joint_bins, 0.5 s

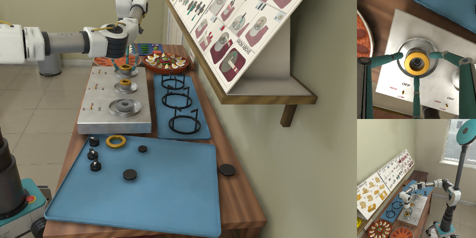R joints 88 17 -73 61 -102 100 -3, 657 -20 106, 0 0 -100, -69 -72 0, 73, tips 0 -43 199, 37 22 199, -37 22 199. Torso joints 305. Base. Camera -122 -1160 665, 61 59 -53, 72 -69 8

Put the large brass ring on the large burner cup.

132 143 133 150 135 139 146 126 128 123 128 133 130 128 123 130 128 128 128 128 128
